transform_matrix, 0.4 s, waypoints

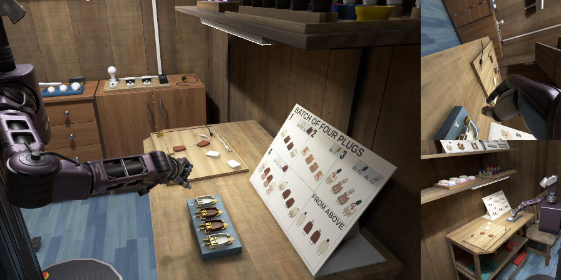R 488 -280 77, 57 4 -82, 16 97 16, 2, tips 13 29 105, 14 49 105, 5 37 63, -8 34 55, -18 33 50. Base. Camera 270 -1044 587, 33 85 -42, 93 -37 -2
matrix: -0.806 0.162 0.569 0.488 0.223 0.974 0.039 -0.280 -0.548 0.159 -0.821 0.077; gripper: 0.002; thumb: 0.013 0.029 0.105; index: 0.014 0.049 0.105; middle: 0.005 0.037 0.063; ring: -0.008 0.034 0.055; little: -0.018 0.033 0.050
base: 0.000 0.000 0.000

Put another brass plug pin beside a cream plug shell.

matrix: -0.806 0.161 0.569 0.489 0.223 0.974 0.040 -0.282 -0.548 0.159 -0.821 0.076; index: 0.014 0.050 0.105; ring: -0.008 0.034 0.054
base: -0.003 0.017 0.002
